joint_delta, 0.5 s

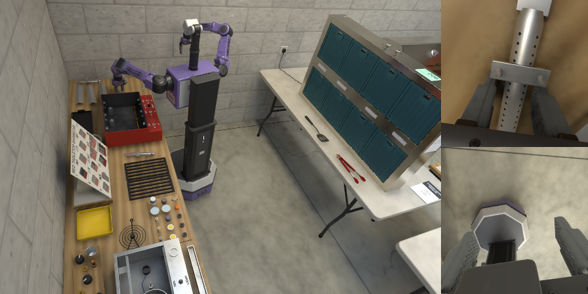R joints 151 28 31 95 -12 -89 57, 509 -212 325, 0 0 -100, 0 -100 0, 94. L joints 102 32 32 62 -33 -62 37, 602 355 14, 0 -1 -100, -16 99 -1, 42. Torso joints 695. Base. Camera -1409 928 1444, 53 -48 -70, -56 -82 14

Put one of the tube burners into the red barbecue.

L501500500500500499500468 B500500500
